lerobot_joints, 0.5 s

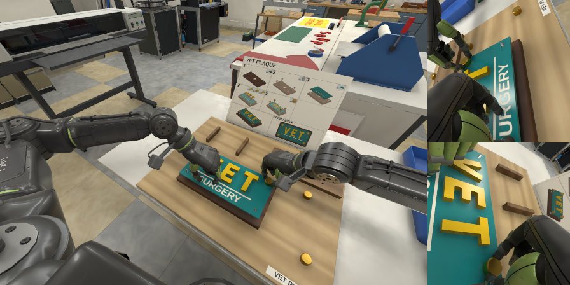R joints 85 34 -94 113 62 -54 37, 442 -3 72, 1 1 -100, 63 77 1, 9, tips 15 30 124, 16 63 125, 7 44 73, -10 40 65, -21 39 59. L joints 70 68 -77 123 98 -56 -31, 364 175 71, 1 0 -100, -19 98 -1, 18, tips 15 -24 124, 15 -70 125, 6 -43 74, -10 -40 66, -21 -39 59. Torso joints 408. Base. Camera 94 33 531, 65 29 -70, 40 -92 0
{"right_j1.pos": 85.3, "right_j2.pos": 33.6, "right_j3.pos": -94.2, "right_j4.pos": 113.1, "right_j5.pos": 61.5, "right_j6.pos": -53.5, "right_j7.pos": 37.2, "right_grip.pos": 9, "right_thumb_x.pos": 15.1, "right_thumb_y.pos": 29.7, "right_thumb_z.pos": 124.4, "right_index_x.pos": 16.0, "right_index_y.pos": 63.5, "right_index_z.pos": 125.5, "right_middle_x.pos": 6.6, "right_middle_y.pos": 44.1, "right_middle_z.pos": 72.9, "right_ring_x.pos": -9.9, "right_ring_y.pos": 40.3, "right_ring_z.pos": 65.0, "right_little_x.pos": -21.3, "right_little_y.pos": 39.2, "right_little_z.pos": 58.6, "left_j1.pos": 70.0, "left_j2.pos": 68.2, "left_j3.pos": -77.2, "left_j4.pos": 122.9, "left_j5.pos": 98.3, "left_j6.pos": -55.6, "left_j7.pos": -30.9, "left_grip.pos": 19, "left_thumb_x.pos": 15.1, "left_thumb_y.pos": -23.8, "left_thumb_z.pos": 124.2, "left_index_x.pos": 15.0, "left_index_y.pos": -69.9, "left_index_z.pos": 125.3, "left_middle_x.pos": 6.5, "left_middle_y.pos": -43.2, "left_middle_z.pos": 74.4, "left_ring_x.pos": -9.7, "left_ring_y.pos": -40.2, "left_ring_z.pos": 65.8, "left_little_x.pos": -21.3, "left_little_y.pos": -39.4, "left_little_z.pos": 59.3, "t1.pos": 408.0, "forward.pos": 0.0, "left.pos": 0.0, "turn_left.pos": 0.0}

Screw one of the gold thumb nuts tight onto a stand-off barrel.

{"right_j1.pos": 85.4, "right_j2.pos": 33.5, "right_j3.pos": -94.2, "right_j4.pos": 113.0, "right_j5.pos": 61.7, "right_j6.pos": -53.5, "right_j7.pos": 37.1, "right_grip.pos": 0, "right_thumb_x.pos": 20.0, "right_thumb_y.pos": 70.1, "right_thumb_z.pos": 103.5, "right_index_x.pos": 23.7, "right_index_y.pos": 23.3, "right_index_z.pos": 102.3, "right_middle_x.pos": 6.7, "right_middle_y.pos": 44.2, "right_middle_z.pos": 66.4, "right_ring_x.pos": -9.8, "right_ring_y.pos": 40.2, "right_ring_z.pos": 59.7, "right_little_x.pos": -20.8, "right_little_y.pos": 39.3, "right_little_z.pos": 54.7, "left_j1.pos": 68.8, "left_j2.pos": 68.0, "left_j3.pos": -78.2, "left_j4.pos": 122.4, "left_j5.pos": 97.2, "left_j6.pos": -54.8, "left_j7.pos": -31.5, "left_grip.pos": 34, "left_thumb_x.pos": 14.1, "left_thumb_y.pos": -14.7, "left_thumb_z.pos": 125.2, "left_index_x.pos": 14.0, "left_index_y.pos": -81.9, "left_index_z.pos": 126.2, "left_middle_x.pos": 6.4, "left_middle_y.pos": -43.2, "left_middle_z.pos": 74.5, "left_ring_x.pos": -9.7, "left_ring_y.pos": -40.3, "left_ring_z.pos": 65.6, "left_little_x.pos": -21.0, "left_little_y.pos": -39.3, "left_little_z.pos": 59.4, "t1.pos": 407.5, "forward.pos": 0.0, "left.pos": 0.1, "turn_left.pos": 0.0}
